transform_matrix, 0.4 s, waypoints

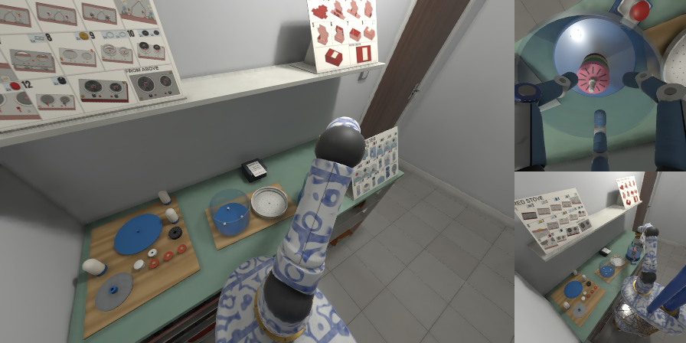R 344 -440 1027, 0 -1 -100, 82 57 0, 63, tips 0 -39 147, 34 20 147, -34 19 147. Base. Camera 11 109 1622, 63 -36 -69, -50 -87 0
matrix: -0.570 0.822 0.004 0.344 0.822 0.570 -0.012 -0.440 -0.012 -0.004 -1.000 1.027; gripper: 0.063; thumb: 0.000 -0.039 0.147; index: 0.034 0.020 0.147; middle: -0.034 0.019 0.147
base: 0.000 0.000 0.000

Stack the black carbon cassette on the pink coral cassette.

matrix: -0.550 0.835 -0.001 0.365 0.835 0.550 -0.003 -0.361 -0.002 -0.003 -1.000 1.065; gripper: 0.064; thumb: 0.000 -0.040 0.147; index: 0.035 0.020 0.147; middle: -0.035 0.020 0.147
